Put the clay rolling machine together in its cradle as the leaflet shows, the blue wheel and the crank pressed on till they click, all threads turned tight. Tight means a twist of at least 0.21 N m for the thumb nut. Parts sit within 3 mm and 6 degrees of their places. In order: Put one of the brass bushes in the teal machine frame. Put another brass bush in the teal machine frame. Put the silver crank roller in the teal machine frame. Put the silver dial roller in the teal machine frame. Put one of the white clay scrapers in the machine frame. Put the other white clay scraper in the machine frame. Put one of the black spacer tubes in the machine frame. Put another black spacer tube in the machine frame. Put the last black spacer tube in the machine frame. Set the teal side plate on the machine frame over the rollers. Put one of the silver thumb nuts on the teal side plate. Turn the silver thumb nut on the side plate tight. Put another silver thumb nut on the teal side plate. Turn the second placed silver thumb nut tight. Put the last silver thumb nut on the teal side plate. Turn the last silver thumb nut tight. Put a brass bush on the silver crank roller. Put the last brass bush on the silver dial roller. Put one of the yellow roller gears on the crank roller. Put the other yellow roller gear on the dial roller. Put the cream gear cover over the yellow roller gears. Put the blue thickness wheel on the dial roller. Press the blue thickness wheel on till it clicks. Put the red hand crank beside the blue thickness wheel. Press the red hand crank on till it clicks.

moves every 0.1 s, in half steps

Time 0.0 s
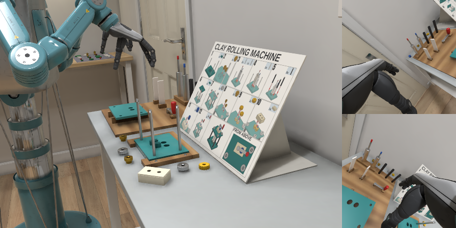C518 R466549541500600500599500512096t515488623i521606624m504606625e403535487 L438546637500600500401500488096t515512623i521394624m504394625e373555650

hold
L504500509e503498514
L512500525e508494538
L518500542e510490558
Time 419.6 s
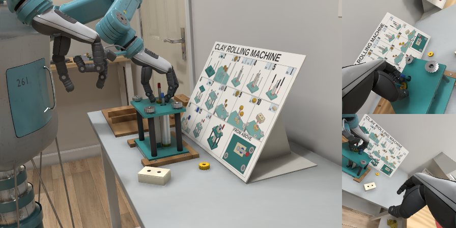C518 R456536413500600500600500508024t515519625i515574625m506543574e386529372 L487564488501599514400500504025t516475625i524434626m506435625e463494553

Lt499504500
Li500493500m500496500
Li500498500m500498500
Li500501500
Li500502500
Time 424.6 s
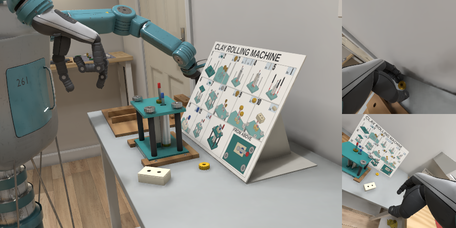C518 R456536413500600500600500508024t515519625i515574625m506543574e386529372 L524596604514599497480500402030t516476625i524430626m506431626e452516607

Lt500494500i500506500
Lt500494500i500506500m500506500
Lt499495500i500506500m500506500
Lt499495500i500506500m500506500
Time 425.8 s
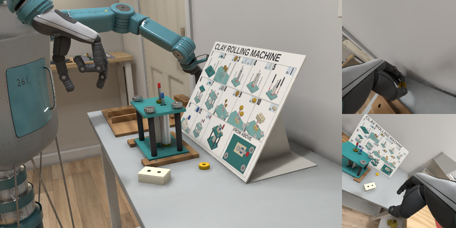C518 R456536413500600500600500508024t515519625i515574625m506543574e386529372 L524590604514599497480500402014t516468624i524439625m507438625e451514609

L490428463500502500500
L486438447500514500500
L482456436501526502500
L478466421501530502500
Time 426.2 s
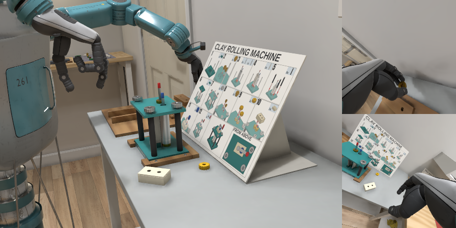C518 R456536413500600500600500508024t515519625i515574625m506543574e386529372 L520578591513599496467501406015t516468624i524439625m507438625e450507610

L476466409500528500500
L473466403498528501500e509476484
L473464401498528501500e511472479
L471464402500528500500e512474476
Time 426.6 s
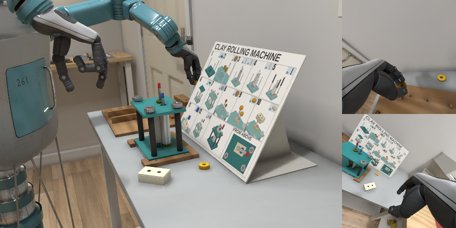C518 R456536413500600500600500508024t515519625i515574625m506543574e386529372 L514570570512599493448500415015t516468624i524439625m507438625e451502607

L472464404500528500500e514476471
L473466403499528503500e517476466
L473466401499528503500
L473466403500528500500
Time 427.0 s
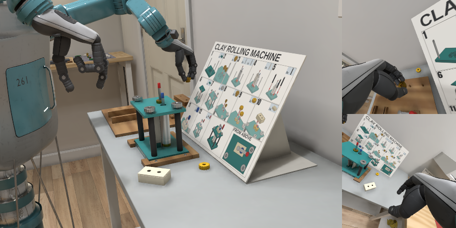C518 R456536413500600500600500508024t515519625i515574625m506543574e386529373 L508563549510599491431500427015t516468624i524439625m507438625e455497600

L473464403500528500500
L472464404498528501500e514472452
L473464403498528501500
L473464401500528500500
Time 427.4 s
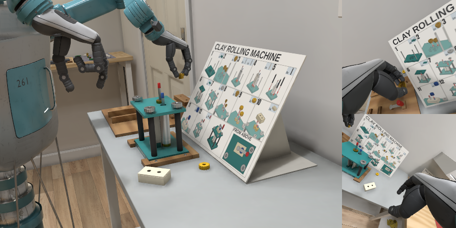C518 R456536413500600500600500508024t515519625i515574625m506543574e387529372 L502555528508599489418500443015t516468624i524439625m507438625e458492589

L473464401500528500500
L473464403500528500500e509480441
L473466403498528501500e505476440
L473464403498530501500e502478439
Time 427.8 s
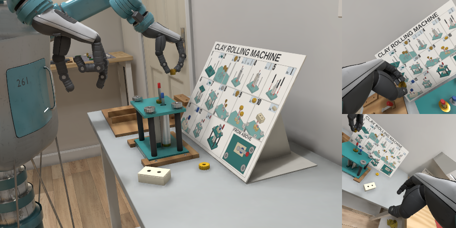C518 R456536413500600500600500508024t515519625i515574625m506543574e387529373 L496547506505599488407500462014t516468624i524439625m507438625e460487576

L472466406500530500500e500480438
L475470413500530500500
L478478421498530501500
L481508434498520501500
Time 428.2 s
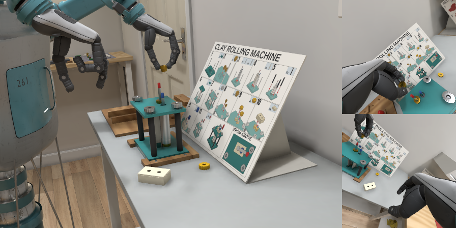C518 R456536413500600500600500508024t515519625i515574625m506543574e387529372 L490542488502599487401500483014t516468624i524439625m507438625e460484564

L487536449500510500500
L493546471
L496542491
L498524501
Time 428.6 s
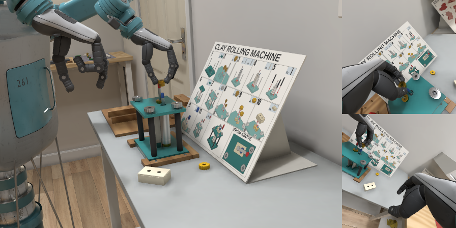C518 R456536413500600500600500508024t515519625i515574625m506543574e387529372 L489551483502599487401500486014t516468624i524439625m507438625e462489558

L500508500497500499500
hold
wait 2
L501502502
L500506500
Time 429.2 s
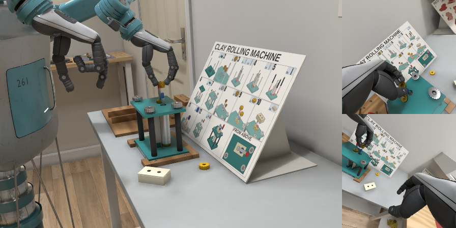C518 R456536413500600500600500508024t515519625i515574625m506543574e387529372 L489551483502599486401500486014t516468624i524439625m507438625e462490558

L500510500
L500512500
L500510500
L501508497
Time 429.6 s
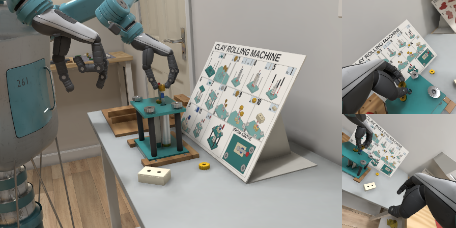C518 R456536413500600500600500508024t515519625i515574625m506543574e387529372 L489554483502599486401500485014t516468624i524439625m507438625e463491558

L501506497e498496494
L500506500
L498504501
L501506502
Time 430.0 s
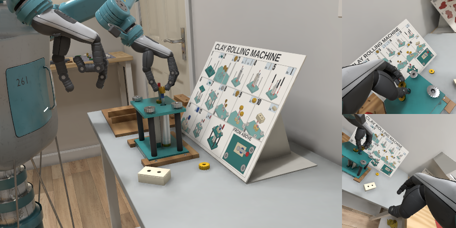C518 R456536413500600500600500508024t515519625i515574625m506543574e386529372 L489555482502599486401500486014t516468624i524439625m507438625e462491557

L503508501
L500510500
L498512501
L500512500
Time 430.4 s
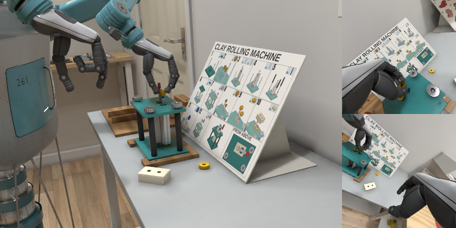C518 R456536413500600500600500508024t515519625i515574625m506543574e386529372 L489557483502599486401500486014t516468624i524439625m507438625e463492557

L500510500
L500510500
L500512500
L500512500
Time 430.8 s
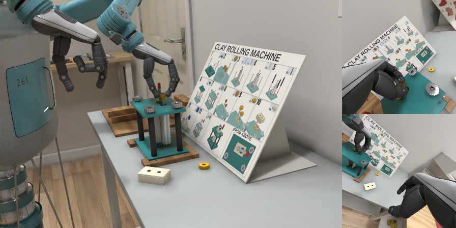C518 R456536413500600500600500508024t515519625i515574625m506543574e386529372 L489560483502599486401500486014t516468624i524439625m507438625e463494557

L500510500
L500510500
L500510500
L500508500
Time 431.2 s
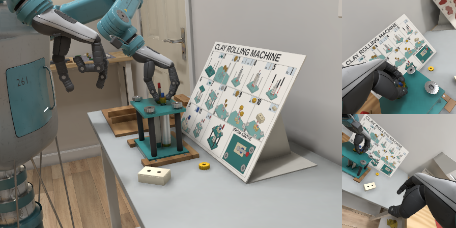C518 R456536413500600500600500508024t515519625i515574625m506543574e386529372 L489562483502599486401500486014t516468624i524439625m507438625e464495556

L500506500
L500506500
L500506500
L500506500
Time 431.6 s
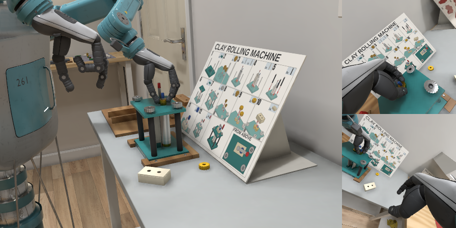C518 R456536413500600500600500508024t515519625i515574625m506543574e386529372 L489563483502599486401500486014t516468624i524439625m507438625e464496556

L500504500
Lt502485495
hold
hold
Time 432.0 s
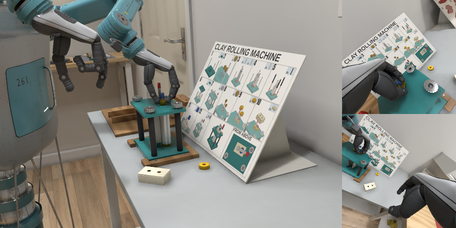C518 R456536413500600500600500508024t515519625i515574625m506543574e386529373 L489563483502599486401500486014t516468624i524439625m507438625e464496556

Lt501490497i499505499m499505498
Lt500497500i500501500m500501500
Lt500501500i500499500m500499500
Lt500501500i500499500m500498500
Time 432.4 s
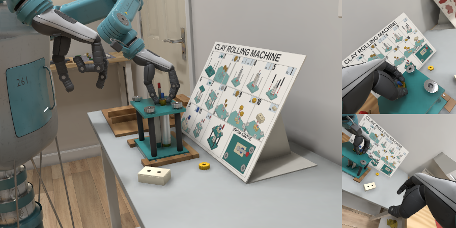C518 R456536413500600500600500508024t515519625i515574625m506543574e386529373 L489563483502599486401500486017t516470625i525438625m507438625e464496556

Lt500501500i500498500m500498500
Lt500502500i500497500m500497500
Lt500503500i500496500m500497500
Li500498500
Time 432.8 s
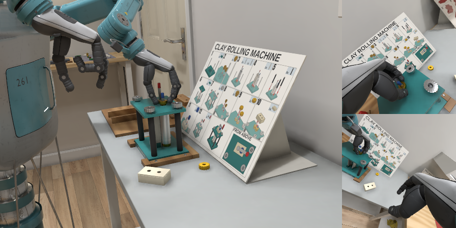C518 R456536413500600500600500508024t515519625i515574625m506543574e386529372 L489564483502599486401500486023t515473625i525434625m507434625e464496556

Li500499500
Li499499500m500499500
L500496500
L500478500
L500456500
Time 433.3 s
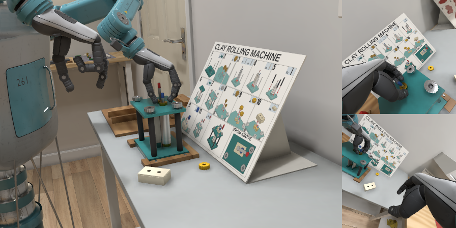C518 R456536413500600500600500508024t515519625i515574625m506543574e386529372 L489562483502599486401500486025t515473625i524433625m507433625e464495556

L500432500e490460506
L499420509502502499500e485452517
L496434540503508501500e487460550
L494460573504516500500
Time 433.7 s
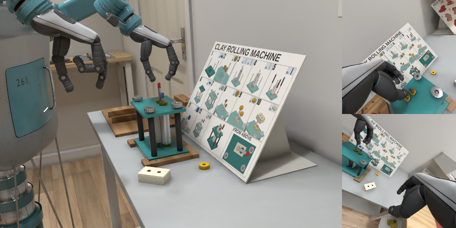C518 R456536413500600500600500508024t515519625i515574625m506543574e386529372 L488547486502599487401500488025t515473625i524433625m507433625e461487562

L495476594504520500500
L492484602506522500500
L493486604506522500500e469498615
L492486602506522500500
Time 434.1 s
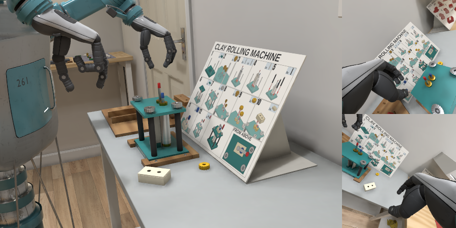C518 R456536413500600500600500508024t515519625i515574625m506543574e386529372 L487543508501600490400501504025t515473625i524433625m507433625e457485586

L492486602506522500500
L493488604506522500500
L495486603504522500500
L493486604506522500500
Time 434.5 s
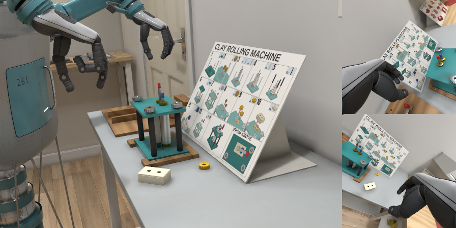C518 R456536413500600500600500508024t515519625i515574625m506543574e386529372 L486540530500600494402502521025t515473625i524433625m507433625e445491610

L492486602506522500500e425536584
L493488599506522500500e423536573
L493488593506520500500
L495488581504518500500
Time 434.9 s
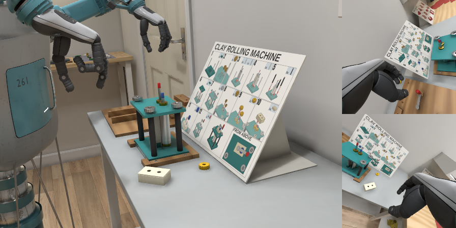C518 R456536413500600500600500508024t515519625i515574625m506543574e386529372 L484537552500600498407501536025t515473625i524433625m507433625e429499627

L496492562504514500500
L498494544504508500500
L498498522503504501500
hold
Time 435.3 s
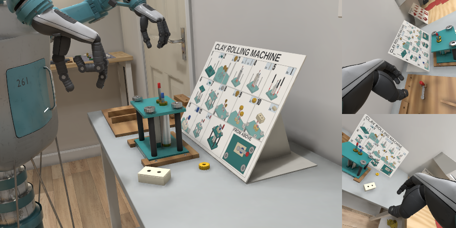C518 R456536413500600500600500508024t515519625i515574625m506543574e386529372 L483536562500600500410500543025t515473625i524433625m507433625e422504632

hold
hold
R500506500 L502506499e504510500
R502522499e501516497 L504520499e513536499
